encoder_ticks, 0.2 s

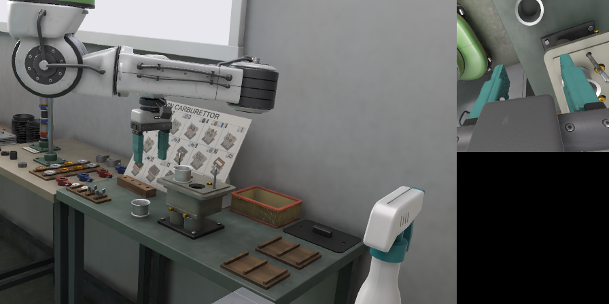R joints 40 87 -94 141 85 -90 19, 674 130 983, 0 -1 -100, 99 -13 0, 63. Torso joints 433. Base. Camera -104 -782 1306, 75 62 -24, 65 -75 8
2507,3035,978,3654,3014,1020,2261,63,433,0,0,2048

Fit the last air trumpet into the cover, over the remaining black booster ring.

2463,2994,905,3617,2932,1044,2202,63,434,0,0,2048
